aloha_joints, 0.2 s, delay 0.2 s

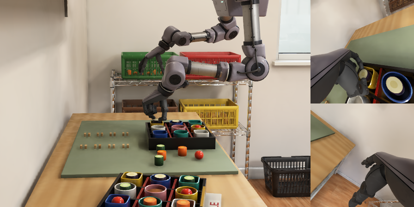R joints -35 45 130 16 -54 34, 340 -380 190, 0 0 -100, 100 0 0, 96, tips 15 -12 123, 26 105 124, 5 106 125, -16 106 122, -40 102 103. L joints -14 1 111 27 -72 -47, 365 198 71, 0 0 -100, -71 70 0, 15, tips 15 -25 109, 22 -64 110, 5 -45 63, -12 -42 56, -28 -40 51. Torso joints 732. Base. Camera 490 1859 478, -7 -98 -20, -100 7 0
[-0.240, 0.009, 1.944, 0.468, -1.248, -0.824, 0.15, 0.015, -0.025, 0.109, 0.022, -0.064, 0.110, 0.005, -0.045, 0.063, -0.012, -0.042, 0.056, -0.028, -0.040, 0.051, -0.607, 0.791, 2.270, 0.278, -0.946, 0.600, 1.00, 0.015, -0.012, 0.123, 0.026, 0.105, 0.124, 0.005, 0.106, 0.125, -0.016, 0.106, 0.122, -0.040, 0.102, 0.103, 0.732, 0.000, 0.000, 0.000]

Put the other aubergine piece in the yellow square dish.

[-0.241, 0.009, 1.930, 0.469, -1.233, -0.832, 0.00, 0.016, -0.028, 0.108, 0.022, -0.060, 0.109, 0.005, -0.044, 0.064, -0.012, -0.042, 0.056, -0.027, -0.040, 0.051, -0.606, 0.791, 2.270, 0.278, -0.946, 0.599, 1.00, 0.015, -0.012, 0.123, 0.026, 0.105, 0.124, 0.005, 0.106, 0.125, -0.016, 0.106, 0.122, -0.040, 0.102, 0.103, 0.732, 0.000, 0.000, 0.000]
